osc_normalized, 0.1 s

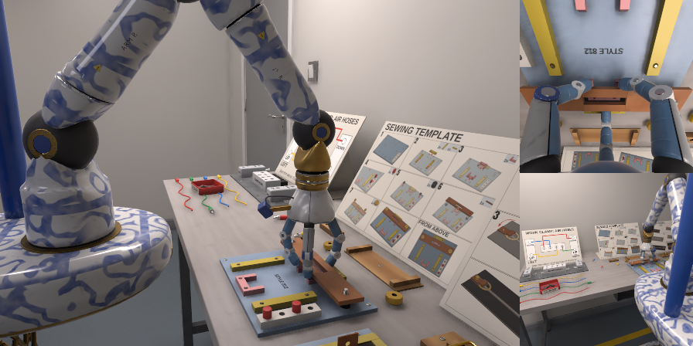R 471 -104 34, -1 -1 -100, 50 86 -1, 53, tips 0 -32 146, 27 13 145, -36 20 147. Base. Camera 177 -697 360, 31 93 -22, 95 -32 0

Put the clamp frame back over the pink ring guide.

[-0.005, 0.001, -0.002, 0.000, 0.000, 0.000, 0.47, 0.000, 0.000, 0.000, -0.006, 0.006, 0.001, 0.000, 0.000, 0.000, 0.000, 0.000, 0.000]
